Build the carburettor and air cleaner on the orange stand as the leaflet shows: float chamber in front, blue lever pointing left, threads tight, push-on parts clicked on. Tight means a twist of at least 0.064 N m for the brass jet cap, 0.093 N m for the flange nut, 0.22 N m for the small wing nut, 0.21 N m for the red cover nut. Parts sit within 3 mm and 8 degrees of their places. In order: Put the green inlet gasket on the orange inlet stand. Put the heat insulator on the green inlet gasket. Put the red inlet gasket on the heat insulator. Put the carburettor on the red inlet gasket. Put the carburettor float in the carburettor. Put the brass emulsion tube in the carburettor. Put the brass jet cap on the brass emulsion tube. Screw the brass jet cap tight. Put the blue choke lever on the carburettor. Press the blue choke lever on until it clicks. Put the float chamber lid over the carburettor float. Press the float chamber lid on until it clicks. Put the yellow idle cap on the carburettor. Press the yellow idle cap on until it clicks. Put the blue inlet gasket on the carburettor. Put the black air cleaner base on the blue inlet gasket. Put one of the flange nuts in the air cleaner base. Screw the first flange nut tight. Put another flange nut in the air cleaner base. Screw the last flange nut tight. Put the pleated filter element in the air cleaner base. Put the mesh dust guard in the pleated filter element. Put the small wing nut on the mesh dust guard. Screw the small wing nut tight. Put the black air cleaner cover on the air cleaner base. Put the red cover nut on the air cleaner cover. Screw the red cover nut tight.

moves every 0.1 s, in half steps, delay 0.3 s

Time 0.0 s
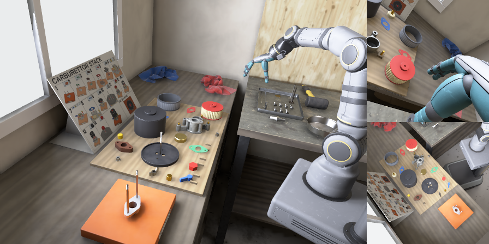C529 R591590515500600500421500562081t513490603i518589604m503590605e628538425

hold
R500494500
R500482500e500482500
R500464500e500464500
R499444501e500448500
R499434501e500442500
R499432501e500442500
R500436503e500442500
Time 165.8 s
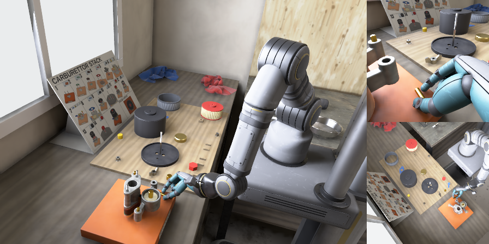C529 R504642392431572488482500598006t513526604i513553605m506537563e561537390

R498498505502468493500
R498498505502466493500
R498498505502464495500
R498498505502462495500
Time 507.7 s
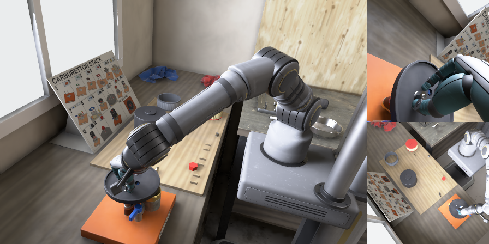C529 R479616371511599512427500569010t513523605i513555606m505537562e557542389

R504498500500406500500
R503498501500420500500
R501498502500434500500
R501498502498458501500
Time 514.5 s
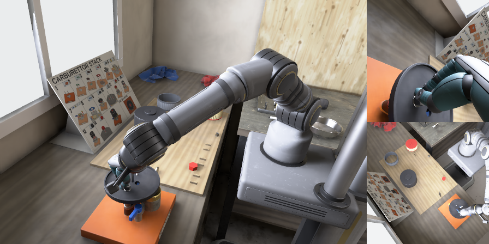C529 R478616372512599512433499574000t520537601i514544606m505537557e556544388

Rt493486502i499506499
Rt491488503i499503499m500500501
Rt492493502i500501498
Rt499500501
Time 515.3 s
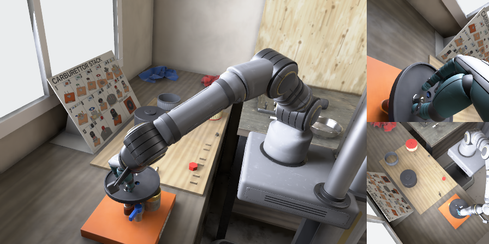C529 R478616372512599512433499574014t511519604i512555606m505537562e556544388

R504478500t500502500
R503470501
R501474502
hold
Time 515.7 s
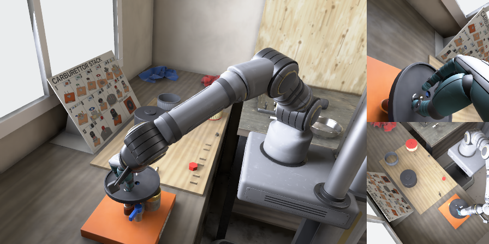C529 R479615371512599512433499574011t513522604i512555606m505537562e556544388

hold
hold
R501498502
hold
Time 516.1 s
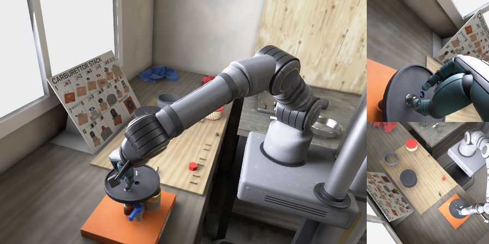C529 R479612371512599512433499574010t513523604i512555606m505537562e557542388

hold
R501500502500492500500
R501500502500482500500
R503498501500470500500
R503498501500460500500
R503498501500450500500
R503500501500442500500
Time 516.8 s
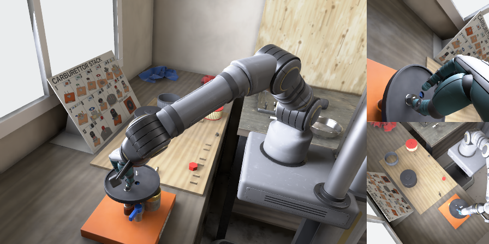C529 R479611371512599512430499572010t513523604i512555606m505537562e557542389

R504500500500436500500
R504500500500430500500
R504498500499426498500
R504498500499424498500
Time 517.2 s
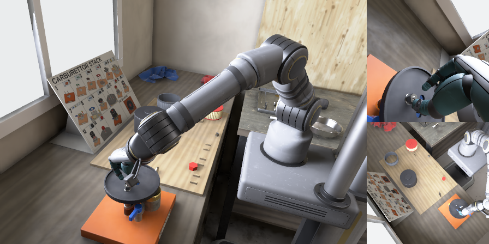C529 R479611371509599515418499557010t513523604i512555606m505537562e561536392

R504498500499428498500
R504498500498432501500
R504498500498438501500
R503498503498444501500
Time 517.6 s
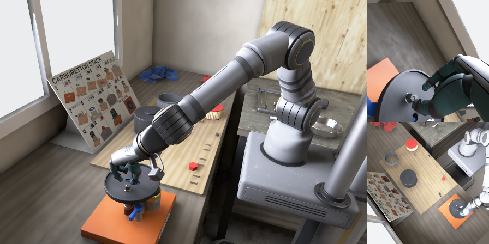C529 R479611371503598517402500518010t513523604i512555606m505537562e565530398

R501498504500452500500
R501500504500462500500
R501498502500474500500
hold
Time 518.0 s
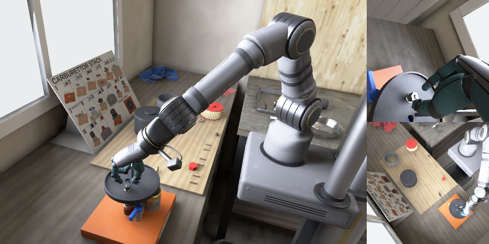C529 R480611371497599517402500483010t513523604i512555606m505537562e566526404

hold
hold
hold
R501502502500488500500
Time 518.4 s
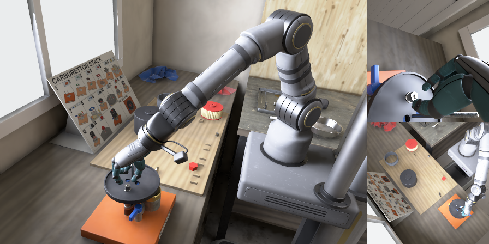C529 R480611371494598516406500467010t513523604i512555606m505537562e566525408

R501504502500476500500
R501504504499464498500
R501504504499460498500
R500504504500458500500
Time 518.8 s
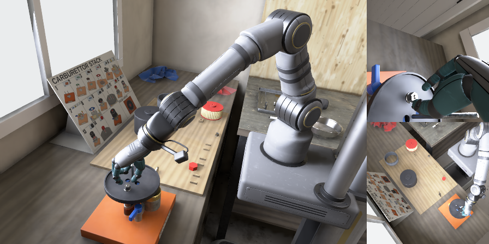C529 R480611371493598516407500463010t513523604i512555606m505537562e566525408

R500504504500460500500
R499512503498470501500
R499518503498482501500
R501520502
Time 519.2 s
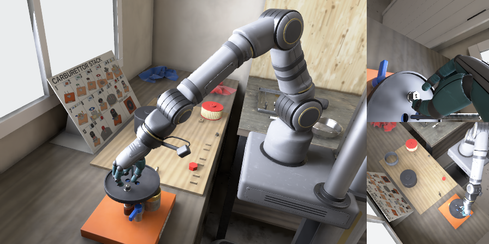C529 R480612371491598515417501444010t513523604i512555606m505537562e563525414

R501518502t500502500i500496500
Rt500504500i500494500
hold
Rt500504500i500494500
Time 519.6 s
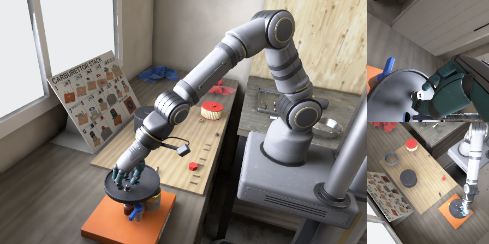C529 R480615371489599513423500436010t513524604i512555606m505537562e560526418

Rt500504500
Rt500502499i500494498
Rt501511496i503485494m500500498
Rt502520492i504477489m500500497
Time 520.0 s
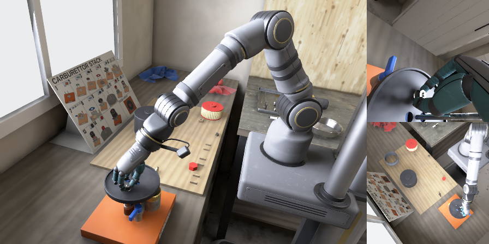C529 R480616371489599513423500436004t513527604i513550606m505537562e560527418

Rt502522491i505476488
Rt502521491m500500497
Rt503519492m500500497
Rt504510496i503486493
Rt505503500i502491496m500500497
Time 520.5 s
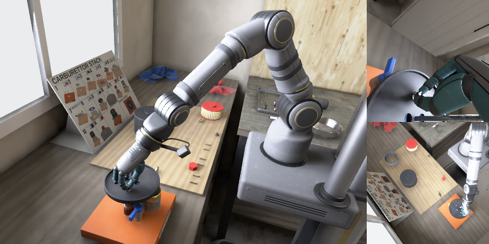C529 R480614370488598512423499436000t512531603i515543604m505537560e561526418

Rt505494504i500498500
R504514511t504490505i499503502
R499500503500500500500t504492504i499502501m500500501
Rt505496502i500499499
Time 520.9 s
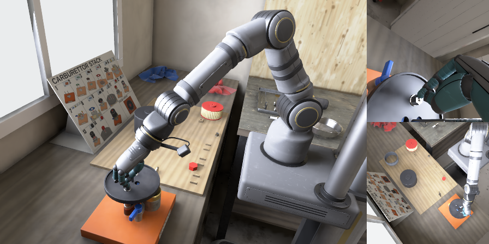C529 R480614370488598512424499436000t509543598i515538602m506537557e560526418

Rt506499501i500497498
Rt505501500i501496498
Rt504502499i501497499
Rt505503499i501497499m500500499
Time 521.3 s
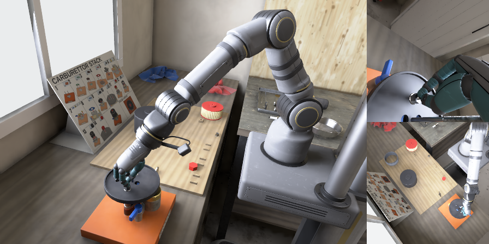C529 R480614370488598513423499436000t509537601i515539603m506537557e561526418

Rt505499501i500501501
R501506504499504498500t504496502i499504502m500499500
R502510506499508498500i499503502m500499501
R503514507501512497500t505497502i499502501
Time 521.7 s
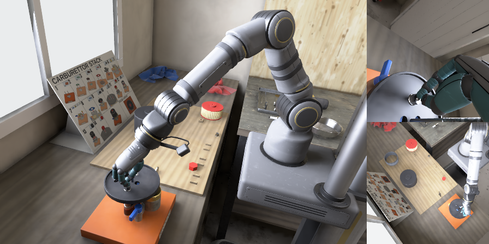C529 R479614370488598513424499436000t508538600i516536602m506537557e560526418

R504520509501514497500t506499502i500499500
R501522508501516497500t506503500i500497498
R496500501500500500500t505506499i500496498
Rt504503500i499499500
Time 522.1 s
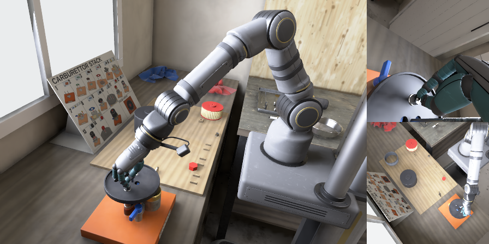C529 R480614370488599512422499438000t508535601i515539603m506536557e561526417

Ri500499500
Rt506504499i500497499
Rt505506499i501496499
R501502502t504507498i501496498
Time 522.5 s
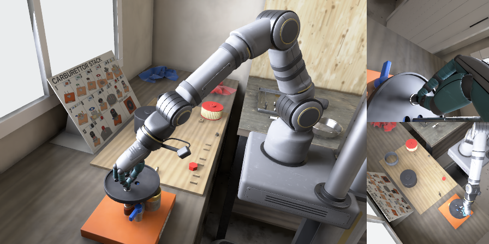C529 R480614370489599513420499440000t507532603i515540604m506537558e562526416

Ri501496498
Rt503503499i500500499m500500501
Rt503496501i498509502m500500503
Rt503491501i498515502m500500504
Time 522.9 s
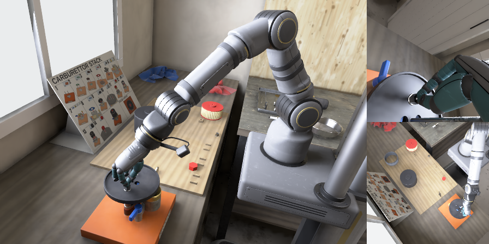C529 R479614370489599513421499439000t510534603i515538603m506536558e561526416

Rt503490502i498514502m500500504
Rt503489502m500500502
Rt503490502
Rt502495501i500501500
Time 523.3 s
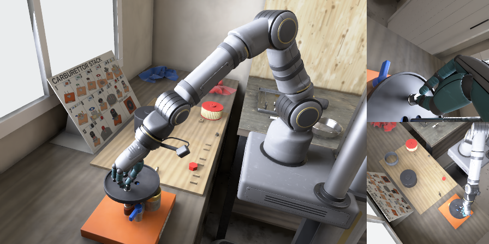C529 R479614370489598513421499439000t510532603i514546605m506536560e561526416

Rt500499500
Rt499502500
hold
R501494502
R501486502
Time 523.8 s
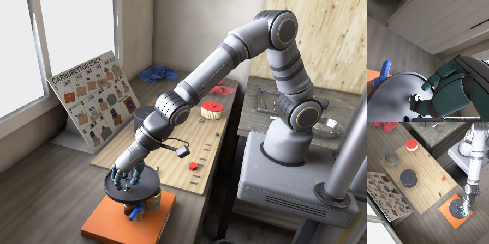C529 R479614370489599513421499439011t513522605i513555606m506536562e561526416

R501476502
R499470503
R499474503
hold
hold
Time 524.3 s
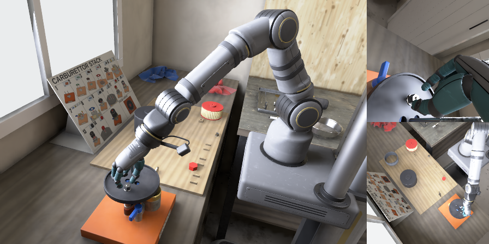C529 R480612370489599513421499439010t513523605i513555606m506536562e562526416

hold
hold
R501502502500510500500
R501502502500522500500
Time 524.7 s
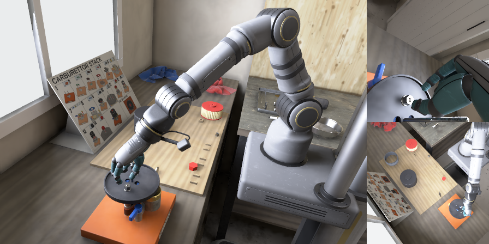C529 R479609370489599513420499439010t513523605i513555606m506536562e563525417

R501504502500532500500
R501502502500536500500
R499502503500536500500
R499502503500536500500
R499502503500536500500
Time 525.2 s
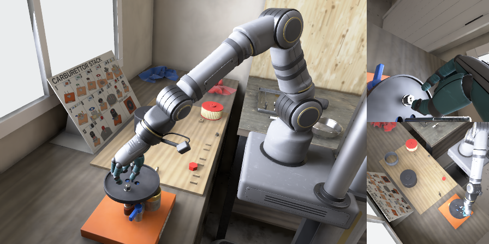C529 R480610370490599514416499446010t513523605i513555606m506536562e564525414

R500502504500536500500
R500502504500536500500
R500504504500536500500
R501504504502538499500
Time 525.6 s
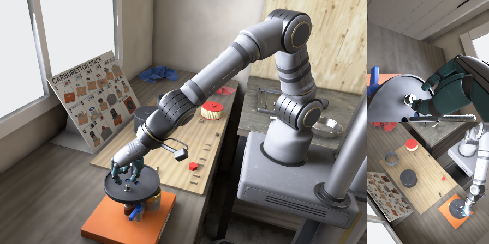C529 R480611370493599515407499463010t513523605i513555606m506536562e566525408

R501504502500538500500
R499504503502538499500
R500504504500536500500
R500502504500528500500
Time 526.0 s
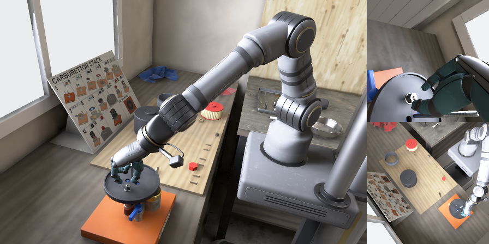C529 R480611371496599516402499480010t513523605i513555606m506536562e567526403

R501502504500520500500
R501500502500512500500
R501500502
hold
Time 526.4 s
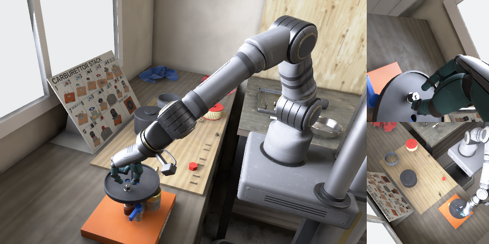C529 R480612371500599517400500501010t513523605i513555606m506536562e566528399

hold
R499502503500502500500
R499504503
R501510502
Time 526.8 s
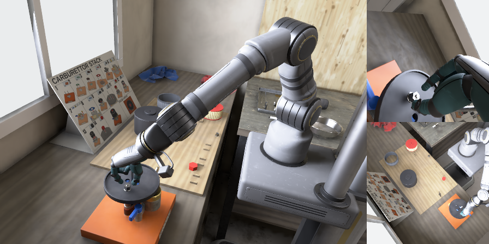C529 R480612371501599517400500507010t513523605i513555606m506536562e566529398

R501512502
R501516502
R499516503
R499514503
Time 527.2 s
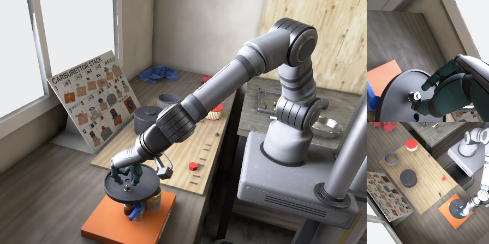C529 R480613371501598517400500508010t513523605i513555606m506536562e566529398

hold
hold
hold
hold
